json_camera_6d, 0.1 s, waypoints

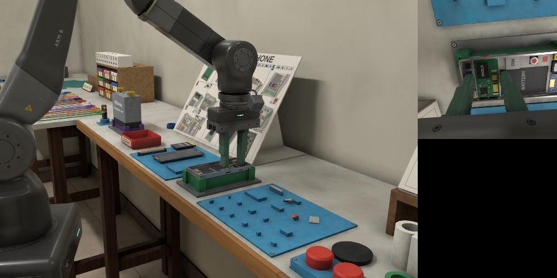R 53 47 910, -1 96 26, -85 13 -50, 33. Camera 333, 0 -96 -27
{"arm": {"position": [0.053, 0.047, 0.910], "rotation": [0.520, 0.229, -0.823, -0.854, 0.131, -0.503], "gripper": 0.033}}

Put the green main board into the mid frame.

{"arm": {"position": [0.053, 0.041, 0.909], "rotation": [0.520, 0.235, -0.821, -0.854, 0.134, -0.502], "gripper": 0.000}}
